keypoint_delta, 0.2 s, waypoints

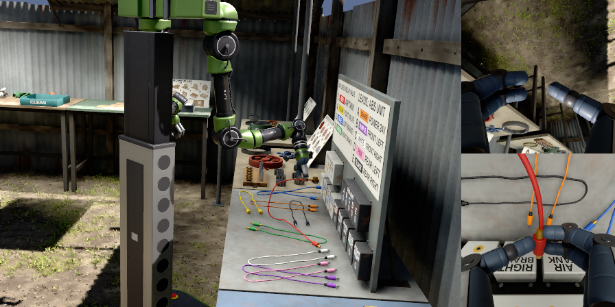R 357 631 2097, 15 99 1, -6 0 100, 7, tips 0 -11 126, 12 12 130, -12 13 131. L -283 582 2673, 15 97 21, -82 0 58, 24, tips 0 21 130, 12 -20 131, -12 -20 131. Base. Camera 766, 1 24 97, 100 -5 0

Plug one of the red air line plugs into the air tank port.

R525560541501501508502500495t500516490i500486492m500485492 L500500500503500497496500502t500500500i500500500m500500500 B500500500
